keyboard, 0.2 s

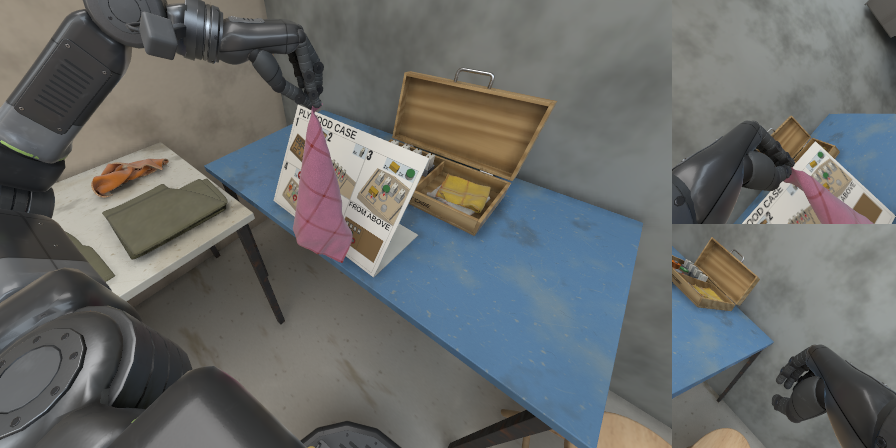R 532 370 -22, 18 91 39, 38 -42 82, 15, tips 15 32 125, 21 62 125, 4 62 125, -13 62 122, -27 64 109. L -43 154 416, 44 88 17, -83 47 -31, 0, tips 12 -42 124, 21 -49 125, 4 -49 125, -13 -47 122, -28 -49 110. Base. Head 35 42. Camera 561, -3 71 70, 100 4 0

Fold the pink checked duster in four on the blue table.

R> d2 f1 s1 L> d3 r1 s2 B 0 -48 0.1
